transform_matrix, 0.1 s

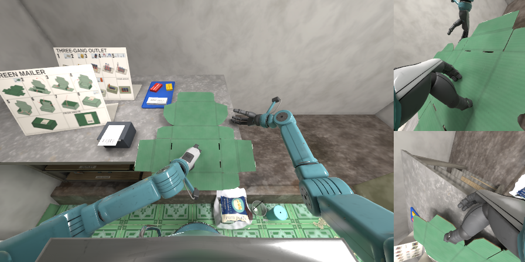R 632 -198 921, 41 91 -1, 35 -17 -92, 77, tips 15 1 124, 21 92 125, 4 93 125. L 398 17 866, 30 0 -95, -85 45 -27, 62, tips 14 -9 125, 21 -83 126, 4 -87 125. Base. Head 0 50. Camera 133 0 1392, 64 0 -77, 0 -100 0
right matrix: 0.840 0.352 0.413 0.632 -0.378 -0.165 0.911 -0.198 0.389 -0.921 -0.005 0.921; gripper: 0.077; thumb: 0.015 0.001 0.124; index: 0.021 0.092 0.125; middle: 0.004 0.093 0.125
left matrix: -0.429 -0.853 0.297 0.398 -0.893 0.449 -0.001 0.017 -0.132 -0.266 -0.955 0.866; gripper: 0.062; thumb: 0.014 -0.009 0.125; index: 0.021 -0.083 0.126; middle: 0.004 -0.087 0.125
base: 0.000 0.000 0.000
head: 0.000 0.879

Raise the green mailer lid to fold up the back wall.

right matrix: 0.840 0.352 0.413 0.632 -0.378 -0.165 0.911 -0.198 0.389 -0.921 -0.006 0.921; index: 0.021 0.093 0.125
left matrix: -0.428 -0.854 0.295 0.399 -0.894 0.448 0.001 0.018 -0.133 -0.263 -0.956 0.862; gripper: 0.064; thumb: 0.015 -0.009 0.125; index: 0.021 -0.087 0.126; middle: 0.005 -0.087 0.125
